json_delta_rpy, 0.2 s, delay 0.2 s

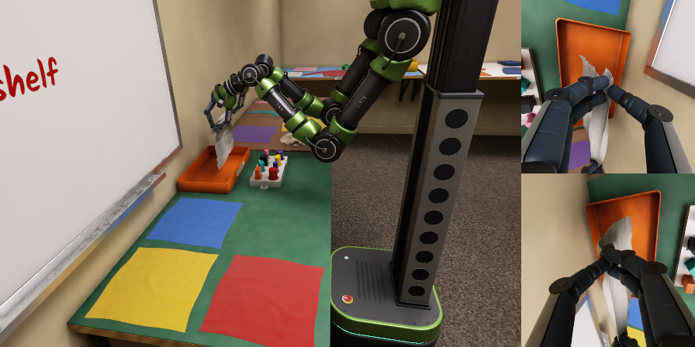R 681 -75 250, 41 -2 -91, -91 4 -41, 0, tips 0 -6 146, 12 6 147, -12 5 147. L 679 118 248, 41 3 -91, 91 6 41, 0, tips 0 8 143, 12 -7 145, -12 -8 145. Base. Camera 251 1170 614, 22 -86 -46, -97 -22 -6

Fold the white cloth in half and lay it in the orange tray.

{}
